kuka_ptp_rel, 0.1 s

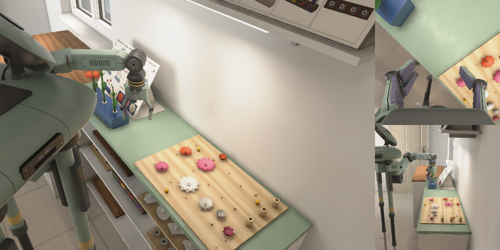R joints -48 112 68 122 61 96 87, 570 -118 164, 1 0 -100, 25 -97 0, 93. Torso joints 613. Base. Camera -362 -563 878, 78 19 -59, 29 -95 7

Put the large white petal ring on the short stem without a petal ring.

PTP_REL {A1 3.39, A2 -0.07, A3 0.71, A4 0.71, A5 0.38, A6 -0.79, A7 -3.29}
